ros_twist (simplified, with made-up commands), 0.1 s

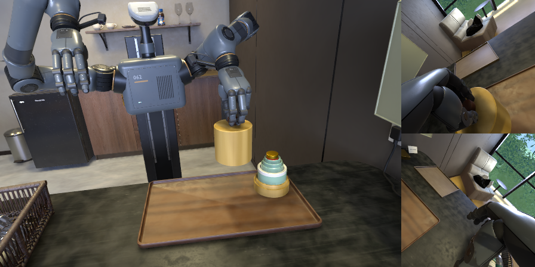R 570 -214 362, 0 0 -100, 100 0 0, 96, tips 17 -13 122, 29 106 123, 6 107 125, -18 107 121. L 669 142 241, 1 -1 -100, -100 -1 -1, 18, tips 17 -28 123, 25 -62 125, 6 -63 124, -14 -42 56. Camera 1234 -99 453, -89 24 -38, 29 95 -7

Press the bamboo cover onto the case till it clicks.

right_twist: {linear: {x: 0.000, y: 0.000, z: 0.000}, angular: {x: 0.00, y: 0.00, z: 0.00}}
right_gripper: {position: 0.096}
right_thumb: {thumb_x: 0.000, thumb_y: 0.000, thumb_z: 0.000}
right_index: {index_x: 0.000, index_y: 0.000, index_z: 0.000}
right_middle: {middle_x: 0.000, middle_y: 0.000, middle_z: 0.000}
right_ring: {ring_x: 0.000, ring_y: 0.000, ring_z: 0.000}
left_twist: {linear: {x: 0.041, y: 0.208, z: 0.079}, angular: {x: 0.00, y: 0.00, z: 0.00}}
left_gripper: {position: 0.003}
left_thumb: {thumb_x: 0.000, thumb_y: 0.000, thumb_z: 0.000}
left_index: {index_x: 0.000, index_y: 0.000, index_z: 0.000}
left_middle: {middle_x: 0.000, middle_y: 0.000, middle_z: 0.000}
left_ring: {ring_x: 0.000, ring_y: 0.000, ring_z: 0.000}
